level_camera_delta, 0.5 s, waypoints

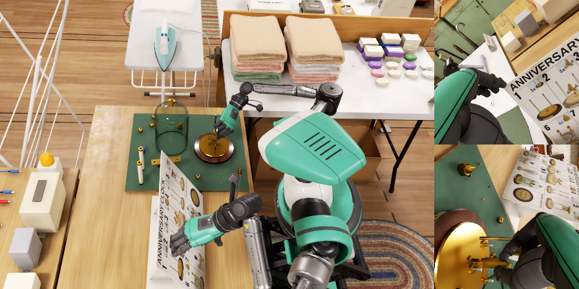R 90 1236 1194, -60 80 -4, 0 -4 -100, 2, tips 15 33 124, 16 55 126, 7 45 65, -10 42 58, -22 41 52. L 21 997 565, 0 100 0, 100 0 5, 96, tips 15 12 123, 21 -106 124, 4 -106 125, -13 -107 122, -28 -104 102. Base. Camera 1336, 5 73 68, 100 -7 0

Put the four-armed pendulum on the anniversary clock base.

R501505501500498500498t501508498i501493498m500500500r500499500l500500500 L500500500 B500500500
